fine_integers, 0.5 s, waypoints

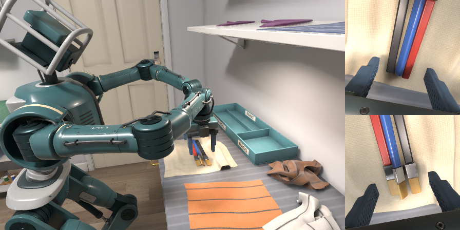R 517 -76 50, 0 1 -100, 100 0 0, 74. L 514 43 47, 0 0 -100, -100 -1 0, 67. Base. Camera 345 -774 498, 9 92 -39, 99 -13 -7
51730,-7646,4970,-22172,-22190,-176,7363,51422,4325,4733,22289,-22126,87,6659,0,0,0

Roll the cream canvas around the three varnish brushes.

51556,-7215,1768,-22171,-22188,-171,7063,51497,4283,1639,22287,-22121,65,6260,-5,9,1
